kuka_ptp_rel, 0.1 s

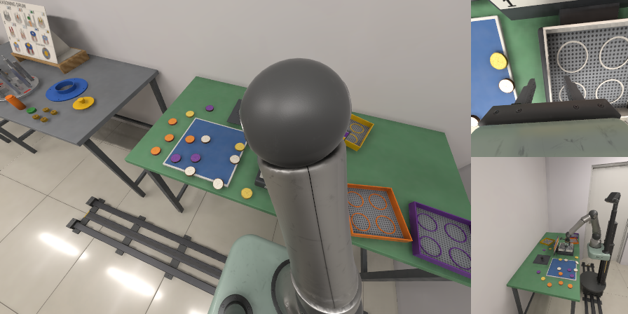R joints -66 28 -44 122 28 32 4, 438 205 92, 15 0 -99, 0 -100 0, 57. Torso joints 508. Base. Camera -1 176 688, 53 20 -83, 36 -93 0

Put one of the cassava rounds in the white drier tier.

PTP_REL {A1 -1.94, A2 -0.45, A3 -1.18, A4 -1.43, A5 -1.51, A6 2.46, A7 2.43}
